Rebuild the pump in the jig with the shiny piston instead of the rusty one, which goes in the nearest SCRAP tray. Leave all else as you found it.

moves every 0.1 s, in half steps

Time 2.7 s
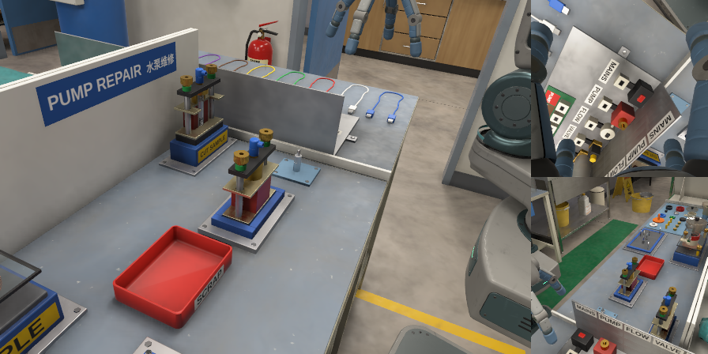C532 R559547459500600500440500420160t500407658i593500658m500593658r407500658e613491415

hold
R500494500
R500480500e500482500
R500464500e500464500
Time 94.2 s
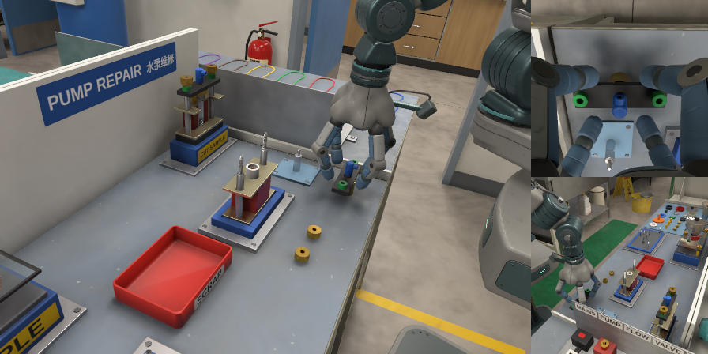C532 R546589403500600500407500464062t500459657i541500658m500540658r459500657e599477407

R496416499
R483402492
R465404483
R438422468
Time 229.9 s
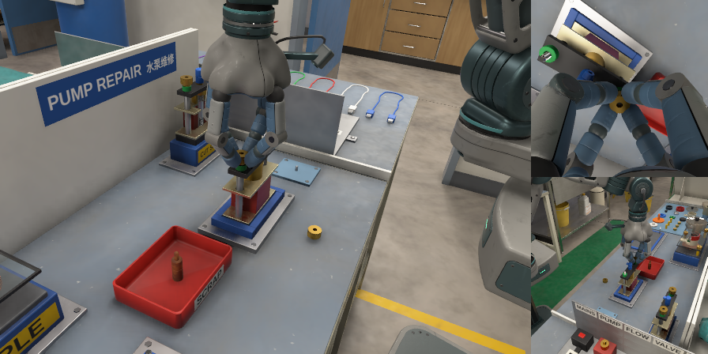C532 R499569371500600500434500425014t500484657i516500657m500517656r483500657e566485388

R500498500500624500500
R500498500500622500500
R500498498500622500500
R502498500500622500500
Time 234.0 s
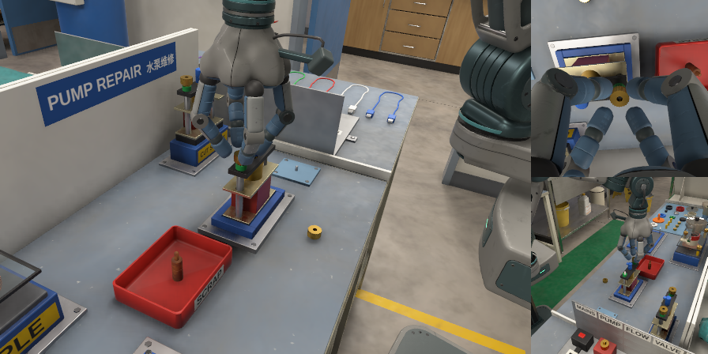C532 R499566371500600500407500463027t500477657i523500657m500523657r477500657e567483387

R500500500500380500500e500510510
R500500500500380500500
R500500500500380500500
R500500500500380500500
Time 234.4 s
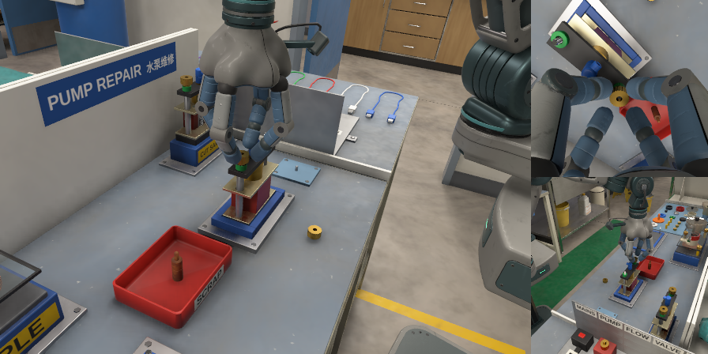C532 R499566371500600500469500405027t500477657i523500657m500523657r477500657e567485389

R500500500500380500500
R502498500500380500500
R500500500500380500500
R500500500500378500500
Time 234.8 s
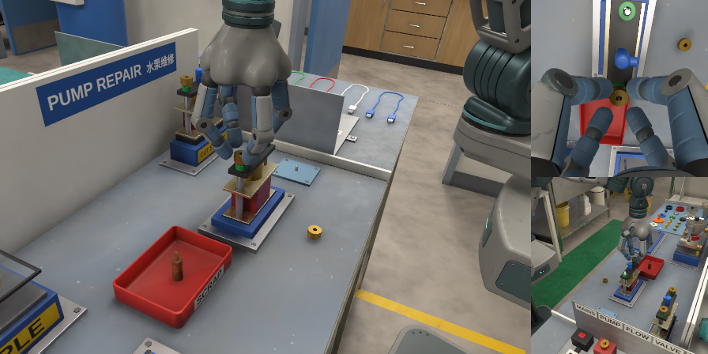C532 R499566371500600500554500416027t500477657i523500657m500523657r477500657e567486390

R500500502500380500500
R500502500500380502500
R500506498500386502500
R500510500500418500500
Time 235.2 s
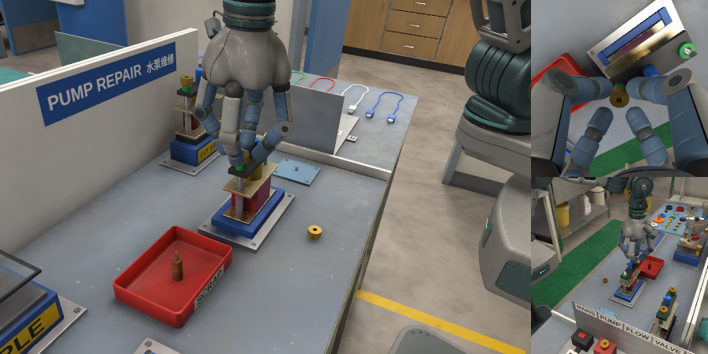C532 R499567371500600500599500483027t500477657i523500657m500523657r477500657e567487390

R500512500500454500500
R500510500500480500500
hold
hold
hold
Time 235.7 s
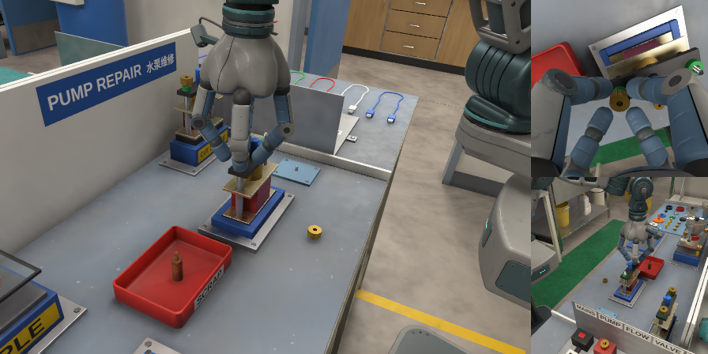C532 R499569371500600500600500497027t500477657i523500657m500523657r477500657e566487390

Rt500505500i495500500m500496500r504500500
R500500500500502500500
R500500500500504500500t500505500i495500500m500495500r504500500
R500500500500508500500t500505500i495500500m500495500r504500500
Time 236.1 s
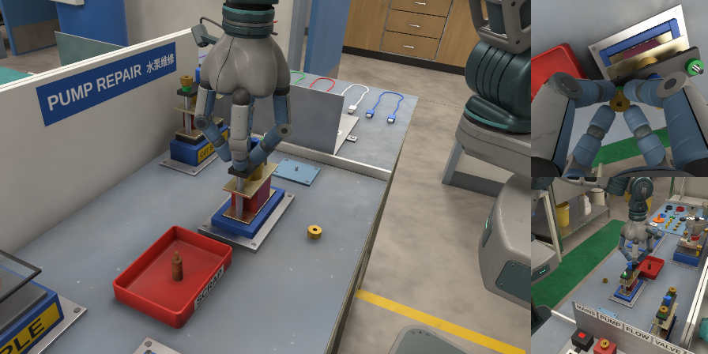C532 R499569371500600500600500495018t500482658i519500658m500519657r481500657e566487390

R500500500500514500500t500499500i500500499m500495500r504500500
R502500500500526500500t500499500i501500500m500501500r504500501
R502500500500564500500t500507497i490500496m500491496r507500497
R500500500500600500500t500513494i482500492m500485492r514500492
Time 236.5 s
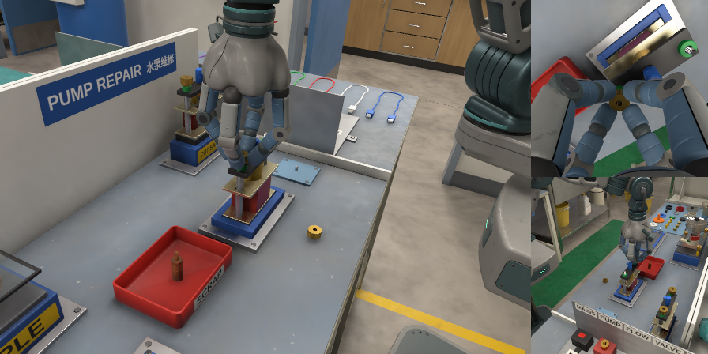C532 R499569371500600500592500461015t500482658i517500657m500517657r483500658e566487390

R500502500500618500500t500515492i479500489m500481489r518500488e500504502
R500500500500622500500t500515492i478500488m500480488r520500488
R500500500500624500500t500516491i476500486m500478487r521500487
R500500500500624500500
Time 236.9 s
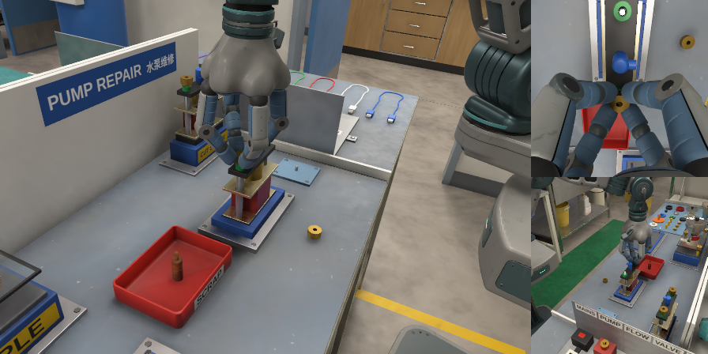C532 R499569371500600500528500404013t500484657i516500657m500516657r484500657e566487390

R500498500500622500500
R500498500500622500500t500516492
R500500500500622500500
R500500500500622500500
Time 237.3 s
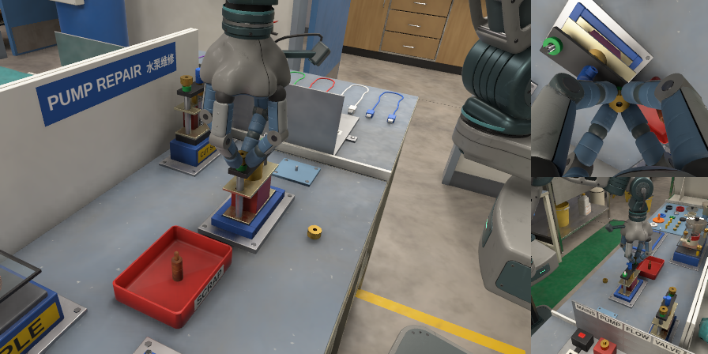C532 R499569371500600500443500418013t500484657i516500657m500516657r484500657e566486389

R500500500500624500500
R500498500500624500500
R500498500500622500500
R502500500500622500500
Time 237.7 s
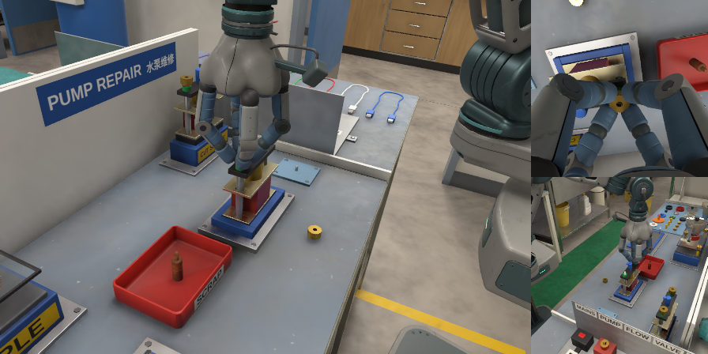C532 R499569371500600500400500494013t500484657i516500657m500516657r483500657e566484388

R502500500500624500500
R500500500500624500500
R500500500500622500500
R500498500500622500500
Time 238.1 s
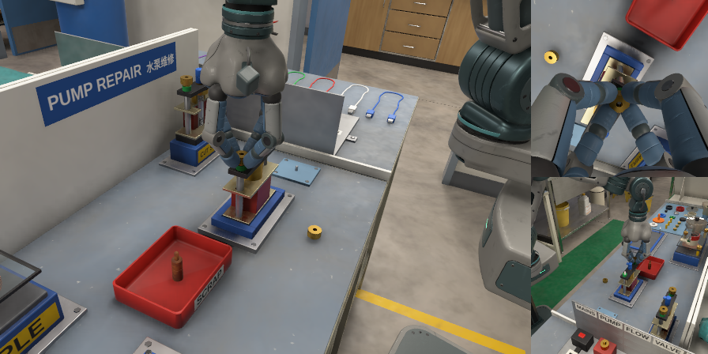C532 R499569371500600500433500574013t500484657i516500657m500516657r484500657e566483386

R500498500500622500500
R500500500500622500500e501498496
R502500500500624500500
R500498500500624500500
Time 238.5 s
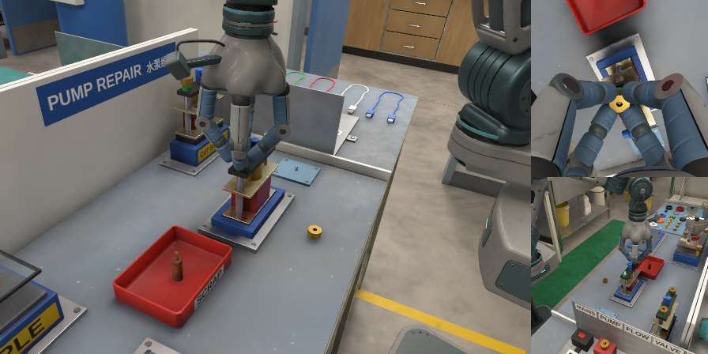C532 R499569371500600499517501599013t500484657i516500657m500516657r484500656e566482385

R500500500500624498500
R500500500500614500500t500513493i480500489m500482490r518500489
R502500500502574500500t500511495i484500491m500485492r515500492
Rt500513494i481500490m500482491r517500490
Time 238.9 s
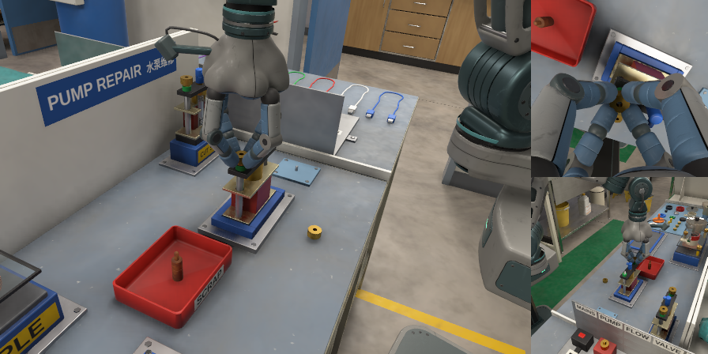C532 R498569371499600500573500568014t500484657i517500657m500517657r483500656e567481382

Rt500514493i479500488m500480489r520500489
Rt500516491i477500486m500478487r522500487
Rt500512494i482500490m500483491r517500491
R502498500t500504498i494500497m500494497r506500497
Rt500499500i501500500m500501500r499500500
Rt500497500i503500500m500503500r497500500
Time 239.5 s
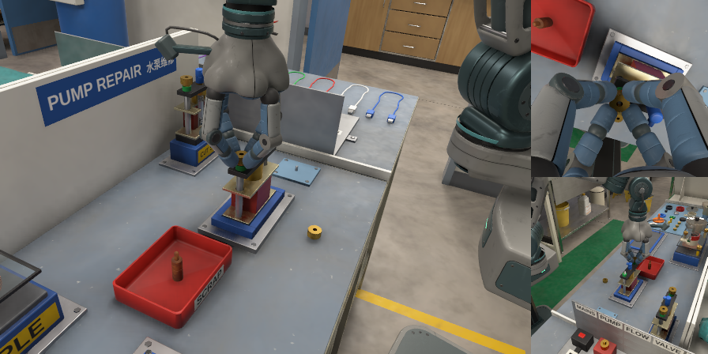C532 R499569371500600500573500568016t500482657i518500658m500518657r482500657e567481382

Rt500495500i505500500m500505500r495500500
Rt500495500i505500500m500505500r494500500
Rr497500501
Ri501500500
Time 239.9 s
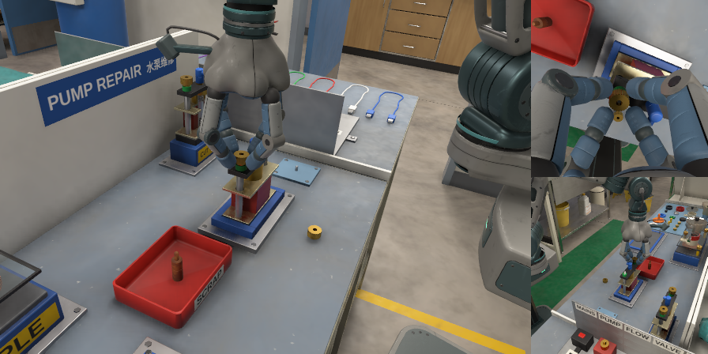C532 R499569371500600500574500568027t500476658i524500658m500523657r477500657e567481382

hold
Rr499500500
R500496500
R500484500
R500470500500498500500
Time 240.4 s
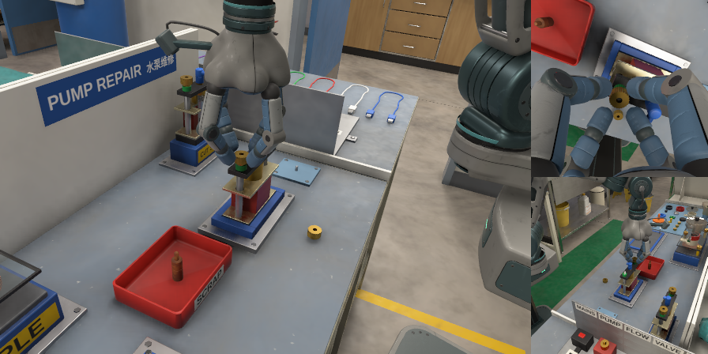C532 R499567371500600500573500568028t500476658i523500658m500524657r476500657e567481382

R504452499500482500500
R513442499500460500500
R544458497500430500500
R578486495500406500500
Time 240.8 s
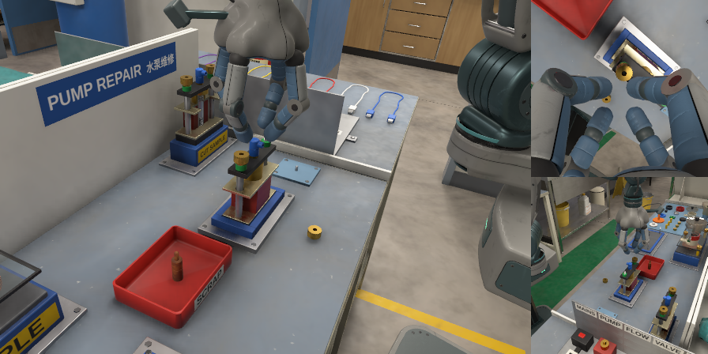C532 R505558370499600500543500590028t500476658i523500658m500524657r476500657e573479383

R596508495500394498500e577484538
R594522497499390498500
R577546497499390498500
R561568497499390498500
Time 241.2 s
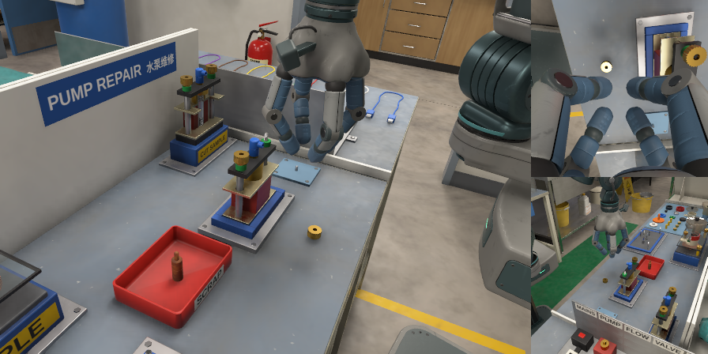C532 R523564369499600500465500594028t500476658i523500658m500524657r476500657e588476391

R542582496500392498500
R527584500500392500500
R515576500500390500500
R506566500498390500500
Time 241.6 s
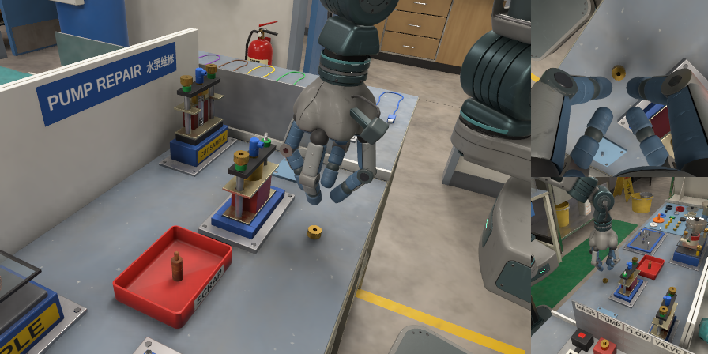C532 R528581369500600500408500540028t500476658i523500658m500524657r476500657e586477391

R502554499498392500500
R502542500500396500500
R502528500500414500500
R500518500500440500500
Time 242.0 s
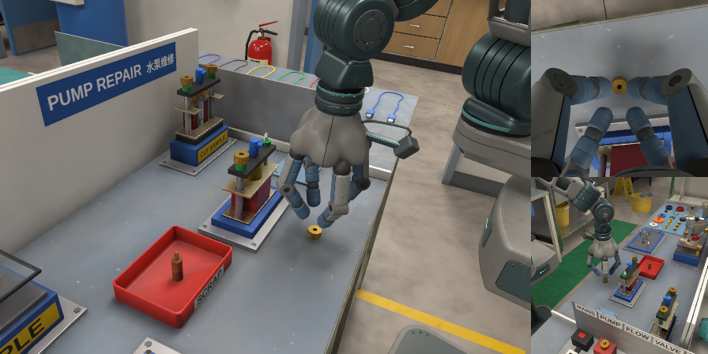C532 R529590369500600500404500473028t500476658i523500658m500524657r476500657e581479390

R500508500500470500500
R500502500500490502500
hold
R500500500500500500500
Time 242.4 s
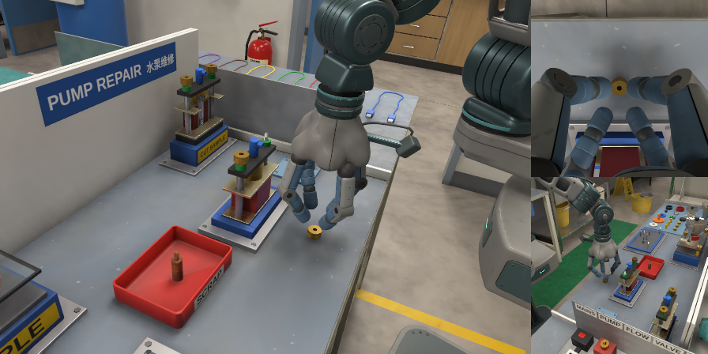C532 R528590369499600500406499465028t500476658i523500658m500524657r476500657e580479390

R500502500
R500512500
R500522500
R500532500
